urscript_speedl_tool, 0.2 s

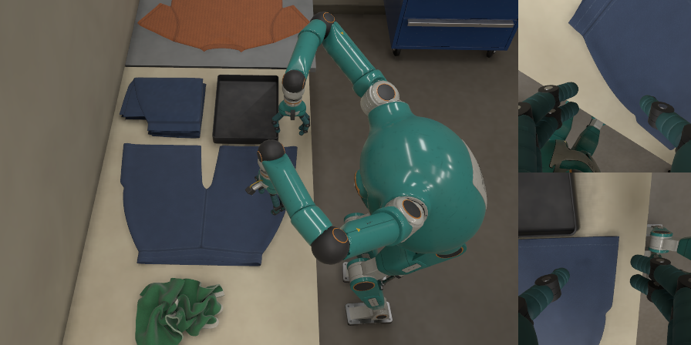R 110 1525 1276, 1 100 1, 100 -1 0, 63, tips 0 -46 146, 12 35 147, -12 35 147. L 32 1448 935, 0 100 0, -55 0 84, 64, tips 0 46 146, 12 -35 147, -12 -35 147. Base. Camera 1651, 0 81 58, 100 0 0

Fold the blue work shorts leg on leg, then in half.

speedl(in_tool([-0.004, -0.004, 0.035, 0.00, 0.00, 0.00]), a=5) # right
rq_move(149) # right
set_thumb([0.000, 0.027, 0.000]) # right
set_index([0.000, 0.001, 0.000]) # right
set_middle([0.000, 0.001, 0.000]) # right
speedl(in_tool([0.055, -0.028, 0.073, 0.00, -0.01, -0.60]), a=5) # left
rq_move(148) # left
set_thumb([0.000, -0.027, 0.000]) # left
set_index([0.000, 0.003, 0.000]) # left
set_middle([0.000, 0.003, 0.000]) # left
set_base([0.000, 0.000, 0.00])
